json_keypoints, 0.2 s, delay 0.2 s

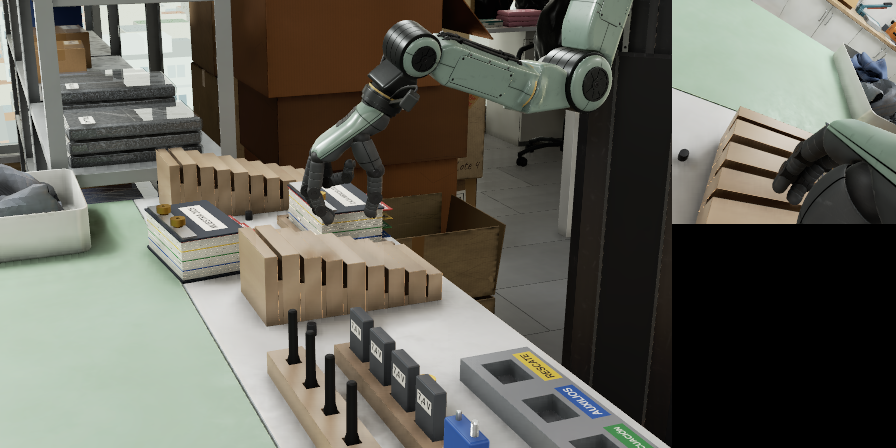R 546 -311 149, -6 11 -99, 44 -89 -12, 46, tips 19 23 149, 30 89 150, 9 88 150, -13 49 80. Base. Camera 1785 358 583, -83 -46 -31, -48 87 -1
{"arm": {"points": [552.5, -324.0, 268.3, 531.1, -281.7, 153.2, 559.9, -340.6, 145.2], "thumb": [19.3, 23.4, 148.7], "index": [30.5, 88.8, 150.1], "middle": [8.6, 88.5, 150.1], "ring": [-13.4, 48.6, 79.5]}, "base": [0.0, 0.0, 0.000]}

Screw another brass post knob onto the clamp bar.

{"arm": {"points": [592.2, -288.0, 261.6, 561.1, -251.2, 146.8, 606.4, -299.2, 138.4], "thumb": [19.0, 23.8, 148.3], "index": [30.9, 89.0, 149.6], "middle": [8.6, 88.1, 150.1], "ring": [-13.4, 48.6, 79.6]}, "base": [0.2, 0.0, 0.000]}
